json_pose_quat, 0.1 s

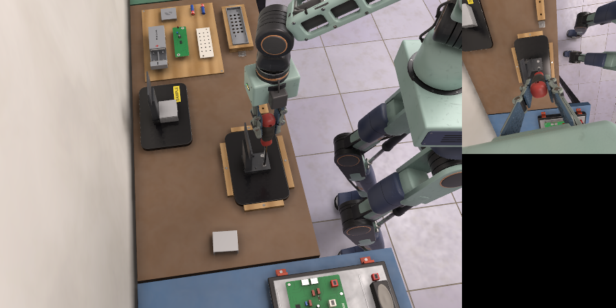R 441 149 997, 0 0 -100, -96 -29 0, 31. Base. Camera 497 722 1809, 3 -52 -85, -100 -2 -2
{"arm": {"position": [0.441, 0.149, 0.997], "rotation": [0.001, -0.803, 0.595, 0.001], "gripper": 0.031}, "base": [0.000, 0.000, 0.000]}

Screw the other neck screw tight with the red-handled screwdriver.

{"arm": {"position": [0.440, 0.149, 0.995], "rotation": [-0.003, -0.632, 0.775, 0.001], "gripper": 0.000}}
